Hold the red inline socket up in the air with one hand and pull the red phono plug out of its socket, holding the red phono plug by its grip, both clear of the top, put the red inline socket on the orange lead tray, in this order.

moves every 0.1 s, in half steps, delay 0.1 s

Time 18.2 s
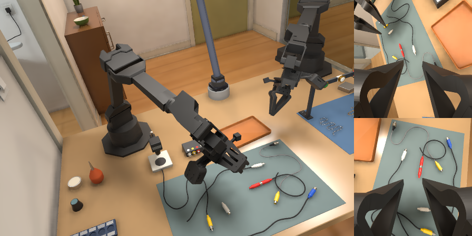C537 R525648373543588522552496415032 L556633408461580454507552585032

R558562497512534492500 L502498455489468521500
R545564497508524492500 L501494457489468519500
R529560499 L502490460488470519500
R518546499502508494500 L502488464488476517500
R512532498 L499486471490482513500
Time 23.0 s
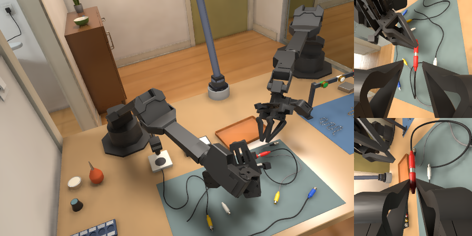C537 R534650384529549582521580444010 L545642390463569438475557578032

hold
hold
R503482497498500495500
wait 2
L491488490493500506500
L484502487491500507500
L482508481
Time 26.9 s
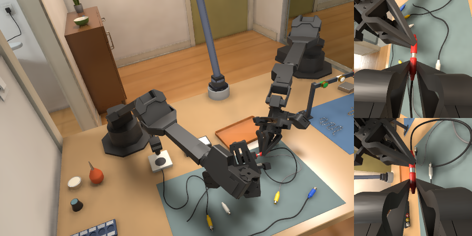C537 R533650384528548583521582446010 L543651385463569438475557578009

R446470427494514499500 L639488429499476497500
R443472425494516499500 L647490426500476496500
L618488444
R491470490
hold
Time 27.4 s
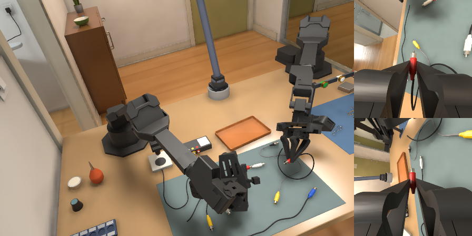C537 R525651374533549581514582445010 L565652375473570434466557575009

hold
hold
hold
hold
hold
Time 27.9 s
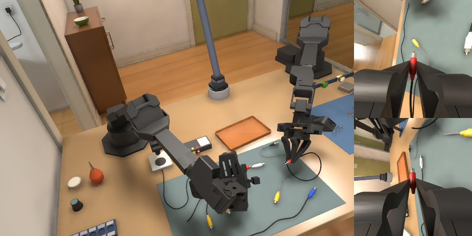C537 R525651375532549581514582445010 L561652376471571435468557576009

hold
hold
hold
hold
hold
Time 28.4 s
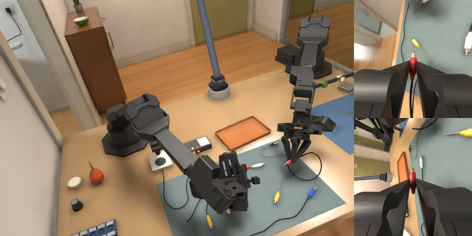C537 R525651375532549581514582445010 L561652376471571435468557576009

R505464513486498492500 L509476493500496504500
R509466530478498491500 L514476493507492509500
R515464556466496488500 L514482497514488517500
R523466579457494488500 L509490504521484522500
R524468595451492488500 L502498512525484524500
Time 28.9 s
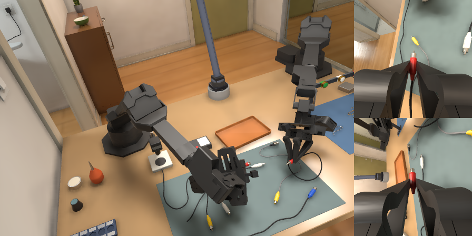C537 R526651381533557575518575436010 L563653377470574440461548578009

R526474602448492489500 L494500519528484525500
R525476604446492488500 L490500524530486526500
R523480603445492487500 L489500526532484527500
R520480605445492485500 L489502526532484527500
R518480606447492486500 L490504524530484526500
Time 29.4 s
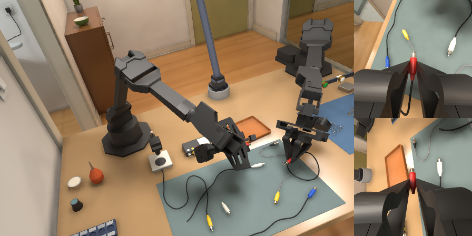C537 R531652402532577555525549416010 L562659383464582455446521581009

R519482604447492486500 L487510520527486523500
R520486600447492486500 L487518514522488520500
R521490598447492486500 L487524505513492514500
R521496594449492487500 L489526495504496511500
R518526586452492490500 L489520489
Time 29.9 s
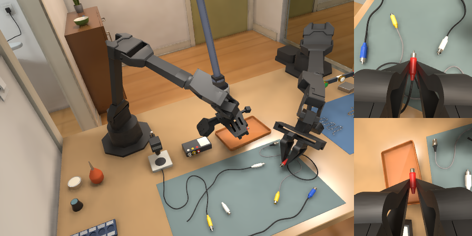C537 R534654423533590528532517407010 L560667387458584466439502579009

R516556574459492493500 L491510485
R510568552472494494500 L493496486494500504500
R506564531483496495500
R502554512
R501538503496500498500
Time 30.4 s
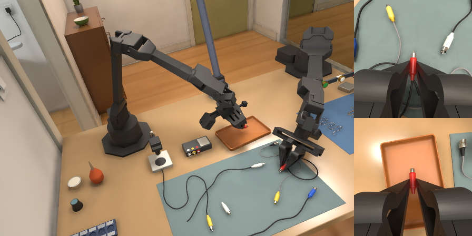C537 R535667434535593512536499407010 L559670386457584466439501579009

R502520501
hold
hold
hold
R502498501501500498511 L496488494495500502511
hold
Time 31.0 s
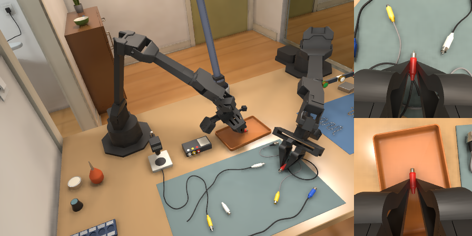C537 R535670433535593512536498407011 L559670386457584466439501579009

L496488494
hold
R503478497497500497500 L492466499
R502446494496500494500 L492426492493502501500
R499414491495500491500 L495394496492502503500
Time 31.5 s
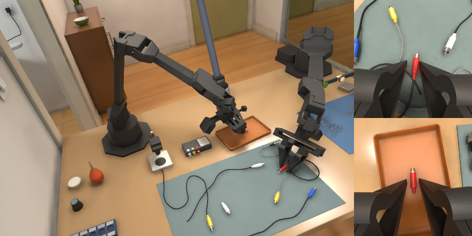C537 R535670433534593512536499407021 L560670385457583465438502579020

R497384488 L504374502492500503500
R491372485496500489500 L513354510
R490368483 L523340517
R489372485 L529350519
R490382487 L532364518
